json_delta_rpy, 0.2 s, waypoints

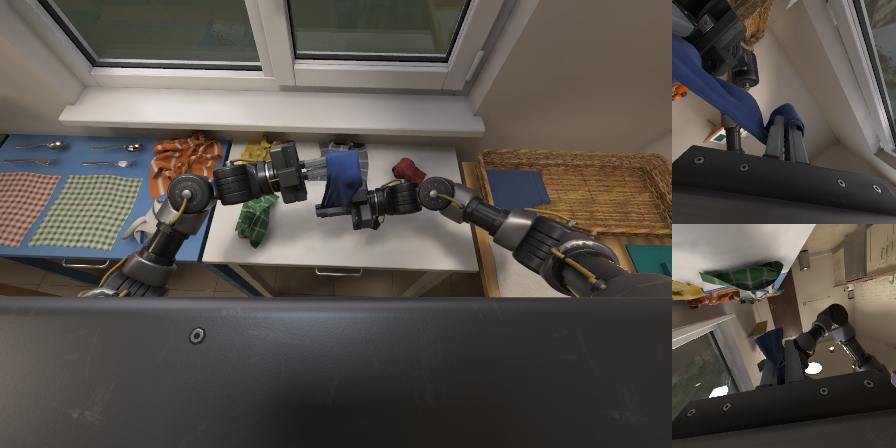R 433 38 951, -11 99 -9, -99 -11 0, 4. L 459 0 1099, 18 -98 10, 63 19 75, 4. Base. Head 0 64. Camera 112 0 1539, 43 0 -90, 0 -100 0

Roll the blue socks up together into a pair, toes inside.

{"right": {"position": {"x": 0.1, "y": 1.0, "z": 0.8}, "rotation": {"roll": -0.3, "pitch": 0.0, "yaw": 0.1}}, "left": {"position": {"x": -0.9, "y": 0.0, "z": -2.0}, "rotation": {"roll": -1.1, "pitch": 8.5, "yaw": -0.6}}, "base": {"forward": 0.0, "left": 0.0, "turn_left": 0.1}, "head": {"pan": -0.3, "tilt": -0.1}}
